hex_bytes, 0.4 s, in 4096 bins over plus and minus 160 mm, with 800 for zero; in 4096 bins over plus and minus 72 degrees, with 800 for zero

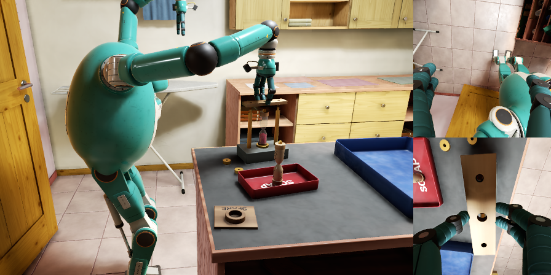R 206 272 1152, 0 100 0, -29 0 96, 35, tips 0 -26 145, 12 26 147, -12 26 146. L -126 59 1737, 0 100 0, 16 0 -99, 126, tips 0 75 145, 12 -74 147, -12 -74 147. Base. Camera 1355, 0 34 94, 100 1 0

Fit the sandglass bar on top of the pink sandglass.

8017F9866800800800D71800800800800800800800800800800800800800800800000800800800800800800800800800800800800
